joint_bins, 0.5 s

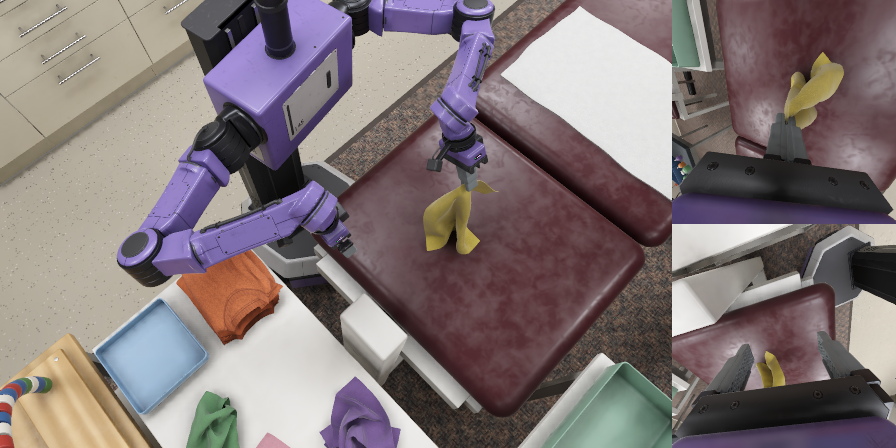R joints 122 79 80 131 -32 -110 15, 375 -236 1002, 6 21 -98, -96 28 0, 90. L joints 93 29 103 102 37 111 -72, 544 43 1003, 43 -8 -90, -86 26 -43, 2. Torso joints 672. Base. Camera 654 -547 2024, -26 30 -92, 80 60 -4

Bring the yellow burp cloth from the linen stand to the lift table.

120 107 128 114 119 145 112 243 102 149 119 179 113 126 165 1 125 128 128 128
